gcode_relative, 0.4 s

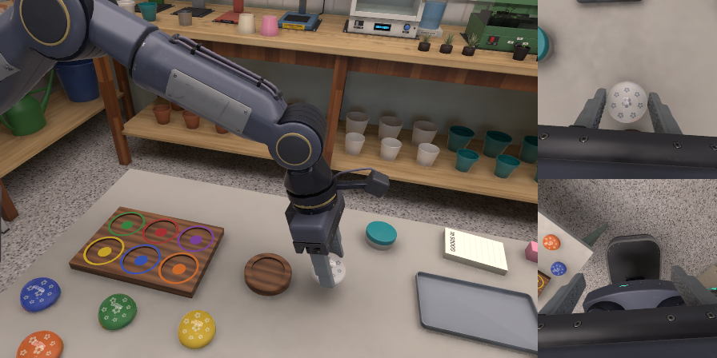R 376 31 306, 0 0 -100, 0 -100 0, 110. L 482 698 60, 26 20 -95, 61 -79 0, 53. Camera 737 413 488, -68 43 -59, 51 86 4

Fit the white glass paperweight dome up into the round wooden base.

T2 G91 G1 X-45.5 Y-48.8 Z1.8 A0.0 B0.0 C0.5 S43.6
